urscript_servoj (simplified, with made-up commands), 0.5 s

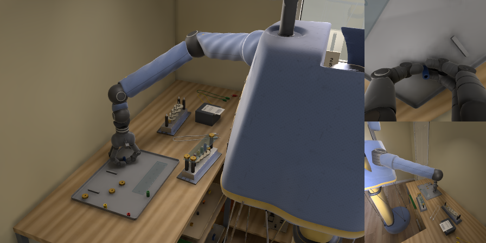R joints 75 40 -103 90 -67 -12 99, 755 -264 13, 0 0 -100, 77 64 0, 4, tips 0 -16 158, 15 9 159, -15 13 161. Torso joints 847. Base. Camera -69 1045 1127, 32 -80 -50, -93 -38 1
servoj([1.3070, 0.6969, -1.8038, 1.5716, -1.1644, -0.2037, 1.7345])
rq_move(249)
set_thumb([0.000, -0.016, 0.158])
set_index([0.015, 0.009, 0.159])
set_middle([-0.015, 0.013, 0.161])
set_torso([0.847])
set_base([0.000, 0.000, 0.0000])

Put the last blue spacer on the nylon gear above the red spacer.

servoj([1.4111, 0.7620, -1.7847, 1.6800, -1.2576, -0.1515, 1.7843])
rq_move(253)
set_thumb([0.000, -0.015, 0.158])
set_middle([-0.015, 0.009, 0.159])
set_torso([0.846])
